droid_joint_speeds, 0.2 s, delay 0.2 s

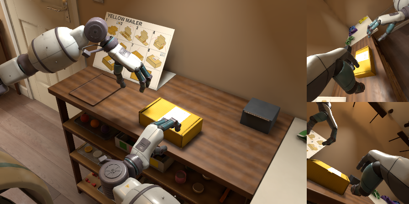R joints 68 49 -79 130 -45 -86 91, 666 -132 950, 84 -11 -54, 53 -7 84, 62, tips 21 16 153, 30 99 154, 6 99 155. L joints 83 38 -45 97 79 -75 -32, 779 112 1007, 15 -1 -99, -28 96 -6, 62, tips 21 -17 153, 30 -99 155, 6 -99 154. Torso joints 447. Base. Camera 56 -507 1624, 66 47 -59, 59 -81 1

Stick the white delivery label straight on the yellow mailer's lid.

[0.00, 0.01, 0.00, -0.01, 0.01, 0.01, 0.01, 0.48, 0.000, 0.000, 0.000, 0.000, 0.000, 0.000, 0.000, 0.000, 0.000, 0.01, 0.00, 0.01, -0.02, 0.02, -0.02, -0.02, 0.48, 0.000, 0.000, 0.000, 0.000, 0.000, 0.000, 0.000, 0.000, 0.000, 0.000, 0.000, 0.000, 0.00]
